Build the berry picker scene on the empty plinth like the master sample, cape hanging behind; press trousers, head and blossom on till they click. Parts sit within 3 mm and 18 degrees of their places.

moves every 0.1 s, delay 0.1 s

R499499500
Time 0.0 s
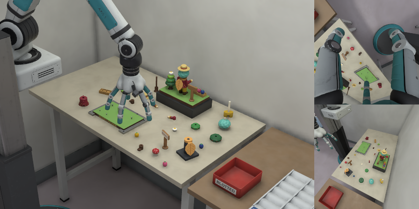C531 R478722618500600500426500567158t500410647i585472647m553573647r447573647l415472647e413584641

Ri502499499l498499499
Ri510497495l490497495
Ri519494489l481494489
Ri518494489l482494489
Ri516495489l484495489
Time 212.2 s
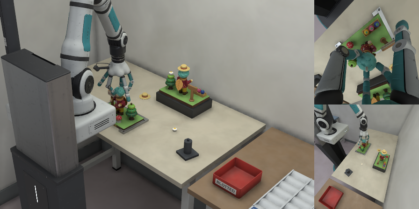C531 R458757716500600500569500572049t500468646i599467640m519527646r480527647l403469642e436616655

R500507499i496501502r520473482l503501502
R500509499t500535478i495502503m482473482l504501502
R500511499i494502503r521472481l504501502
R500513499t500536478i495502503m481474483
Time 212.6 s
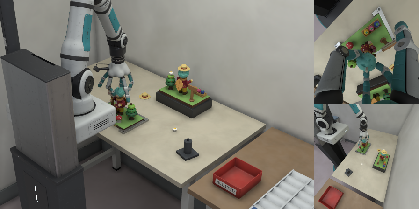C531 R458758716500600500569500572048t500469645i597468641m519526645r481526646l405469643e437616656

R500513499i496501502l503501501
R500513499i496501502
R500514499l503501501
R500515499
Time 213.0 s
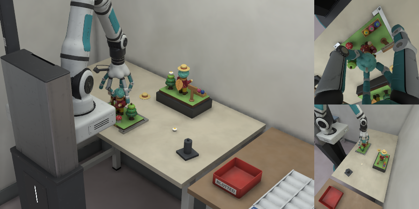C531 R458759716500600500569500572048t500469645i591470644m519526645r481526646l409470644e437617658

hold
hold
R501507499t500520491m490486493r511484493
R501500499t500499500m500499500r500499500
R500499499m499500500r499500500
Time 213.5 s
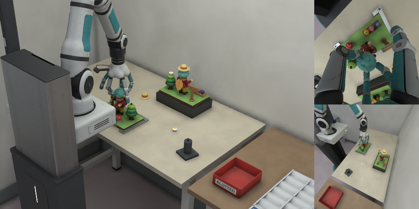C531 R458759716500600500569500572049t500468645i590471645m519526645r480527646l411471645e437617657

Rm500501500
R500500498t500501500r500501500
Rt500500499m501501500
Rt500498500m502502500r499503500
R500498499t500497500m502503500
R500490499t500498500m501502500
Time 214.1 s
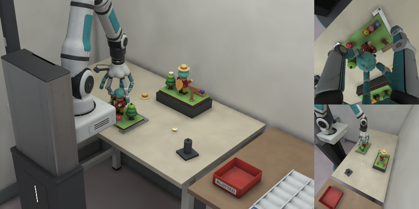C531 R458759716500600500569500572056t500465645i590471645m521529646r478529647l411471645e437616657

R501480498i509497495m501501500r499502500l491497495
R505470496t500498500i513496492m501501500r499501500l484495491
R512464493t500498501i518494488l484495490
R528472486m501501501l486496490
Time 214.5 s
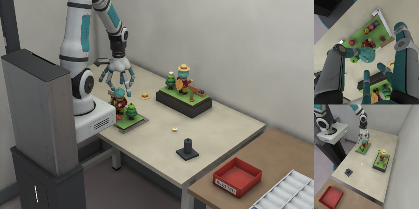C531 R460749716500600500569500572060t500462646i599468640m522531646r477531647l400467639e435614650

R542485480t500499501i510497492l491497493
R549493477i506498495l494498495
R550496476500499500500l497499497
R549502476
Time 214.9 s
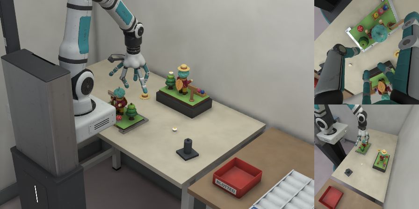C531 R478742707499600500569500572062t500461647i612463630m523532647r477531647l388464630e436612643

R547510477499499499500l497499497
R544522479
R540532481
R537537482500499499500
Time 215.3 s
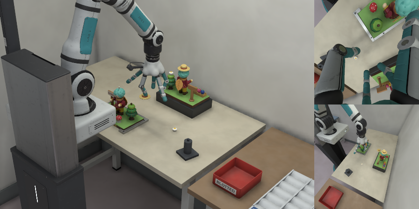C531 R498749698499600500568501573062t500461647i613463629m523532647r477531647l389464631e445614646

R535539482
R532542484
R528544486
R524542487
